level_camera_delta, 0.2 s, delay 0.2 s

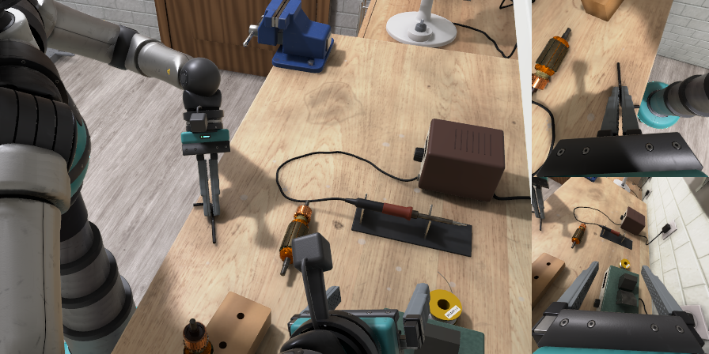R 110 448 293, 39 57 72, 91 -36 -21, 80. L -99 661 614, 7 79 -61, -99 -1 -13, 4. Camera 1560, 0 69 72, 100 1 0

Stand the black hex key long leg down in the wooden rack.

R500500500 L503476494497486518496
